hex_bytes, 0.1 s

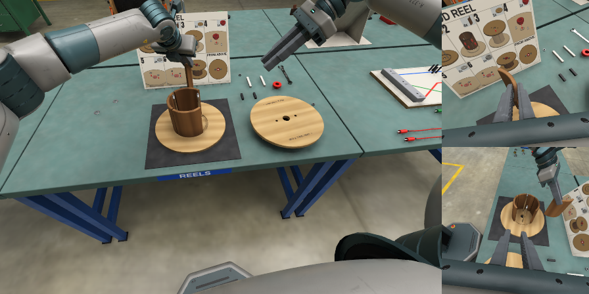R 135 303 543, -69 72 -9, -11 1 99, 24. L -122 393 701, 13 76 63, 98 0 -19, 11. Base. Camera 1449, 0 79 61, 100 0 0

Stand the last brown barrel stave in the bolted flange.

800800800800800800D0F78E8FE7997EC7FF810FFF800800800
